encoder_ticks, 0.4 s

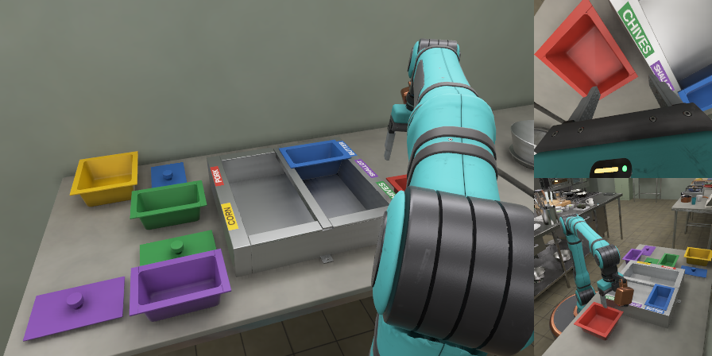R joints 37 -2 94 0 87 -12, 524 -353 149, 1 0 -100, 43 90 1, 86. Camera -59 189 585, 79 -25 -57, -31 -95 -1
2474,2030,3122,2053,3037,1910,86

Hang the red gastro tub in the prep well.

2558,2021,3163,2052,3006,1594,86
